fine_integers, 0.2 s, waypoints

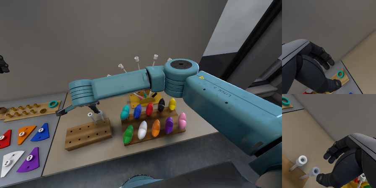R 462 123 204, 0 0 -100, 99 13 0, 36, tips 15 21 124, 24 72 125, 7 73 125. L 488 360 421, 0 -1 -100, -100 0 0, 36, tips 15 -22 125, 24 -72 125, 6 -73 125. Base. Head -13 48. Camera 124 -18 626, 65 -15 -74, -23 -97 0
46212,12270,20427,-20699,-23586,12,3622,1506,2119,12436,2365,7222,12544,682,7262,12528,48768,36020,42096,22171,-22228,114,3556,1456,-2174,12479,2354,-7208,12544,648,-7251,12528,0,0,0,-2275,8364

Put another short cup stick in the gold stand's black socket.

46323,12245,18127,-20646,-23734,-52,3628,1514,2095,12437,2362,7227,12542,677,7222,12522,48797,35997,42078,22167,-22227,108,3540,1470,-2175,12484,2351,-7214,12542,645,-7257,12524,0,2,4,-2267,8362
